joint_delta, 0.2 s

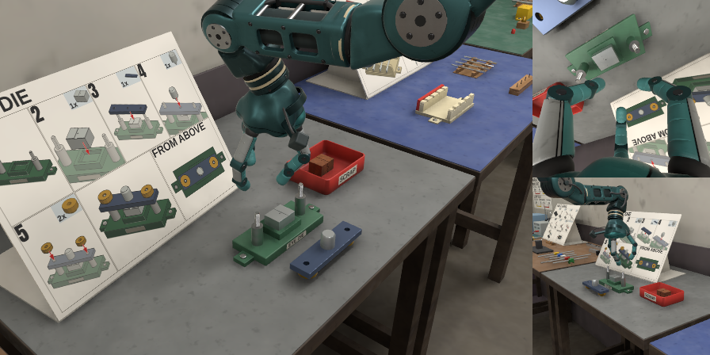R joints -23 28 59 -18 -112 -26, 489 140 109, 18 6 -98, 64 75 17, 55, tips 0 -36 153, 31 18 153, -31 18 152. Torso joints 828. Base. Camera -129 558 549, 70 -49 -52, -57 -82 0

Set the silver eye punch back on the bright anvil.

R486482527448515420501t500500500i500500500m500500500 B500500500
